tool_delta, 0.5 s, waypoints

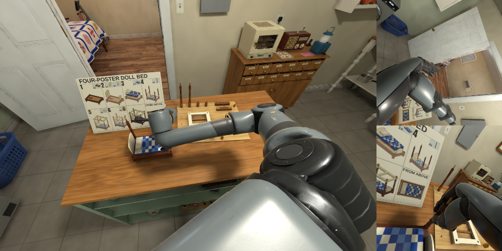R -105 530 464, -12 98 18, 27 -15 95, 4, tips 17 35 124, 24 57 125, 6 54 124, -14 43 56. L -335 31 160, 25 -13 96, 88 -38 -28, 96, tips 17 13 122, 29 -106 123, 6 -107 125, -18 -107 121. Base. Head -33 50. Camera 661, 0 76 65, 100 0 0

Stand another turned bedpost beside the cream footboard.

R499499505500500500496t501510497i499493498m500498499r500500500 L500500500 B500500500 E501500
